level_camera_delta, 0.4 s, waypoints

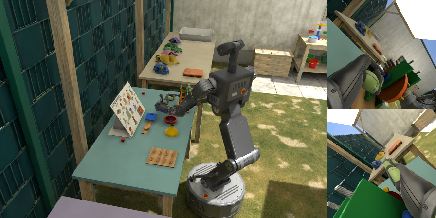R 193 1151 2248, -87 1 49, 49 0 87, 29, tips 56 104 74, 27 143 97, 4 153 102, -17 145 97, -40 123 85. L 148 1170 2161, 97 -4 25, 25 6 -97, 0, tips 21 -44 80, 17 -49 125, 6 -44 75, -10 -40 67, -22 -38 60. Base. Camera 1282, 1 52 86, 100 -2 0

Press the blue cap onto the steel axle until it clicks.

R499499499500501500501t499499500i501500500m500500500r500500500l500500500 L502500500500499500500t500500500i500502499m500500501r500500500l500500501 B500500500
